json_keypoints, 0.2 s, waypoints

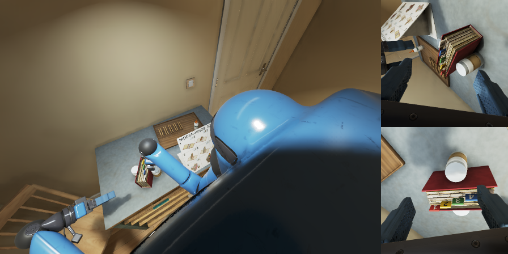R 450 -167 219, 25 -5 -97, -65 73 -20, 94. L 458 94 228, -8 -83 -55, 48 45 -75, 94. Base. Head -50 50. Camera 79 -59 902, 41 -49 -77, -77 -64 0
{"right": {"points": [420.3, -161.1, 335.0, 486.9, -208.3, 230.1, 412.7, -124.8, 207.4]}, "left": {"points": [468.1, 193.1, 294.0, 485.9, 119.2, 185.2, 430.9, 67.9, 270.4]}, "base": [0.0, 0.0, 0.000], "head": [-0.873, 0.879]}

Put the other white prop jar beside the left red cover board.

{"right": {"points": [421.5, -161.2, 334.2, 488.1, -208.3, 229.3, 413.8, -124.8, 206.6]}, "left": {"points": [468.3, 193.3, 293.7, 486.2, 119.4, 184.8, 431.1, 68.1, 270.1]}}
